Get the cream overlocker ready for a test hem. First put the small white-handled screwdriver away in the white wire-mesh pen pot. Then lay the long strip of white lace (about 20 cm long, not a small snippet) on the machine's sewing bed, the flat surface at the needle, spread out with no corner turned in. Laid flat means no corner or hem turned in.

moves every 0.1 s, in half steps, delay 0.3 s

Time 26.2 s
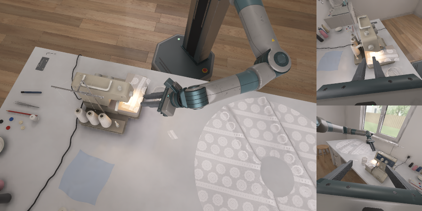C568 R446655464539534415410495456128e426693580 L485702335430567525533500594025e610661355

hold
hold
hold
hold
hold
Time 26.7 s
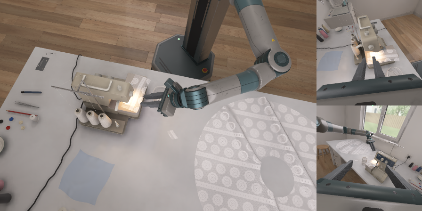C568 R446655464539534415410495456128e426693580 L485701335430567525533500594025e610661355

hold
hold
hold
hold
hold
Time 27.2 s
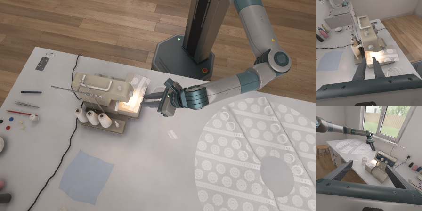C568 R446655464539534415410495456128e426693580 L485701335430567525533500594025e610661355

done
